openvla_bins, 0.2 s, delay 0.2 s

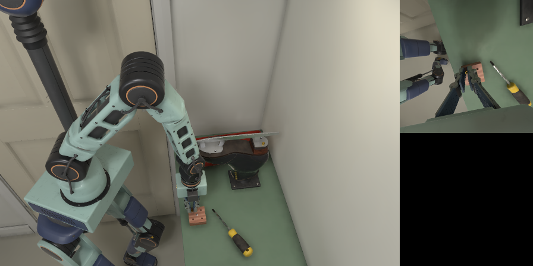R -28 264 1177, 0 65 76, 99 -10 9, 8. Base. Camera 1891, 0 -65 -76

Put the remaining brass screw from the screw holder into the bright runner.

128 119 118 128 128 128 10 128 128 128
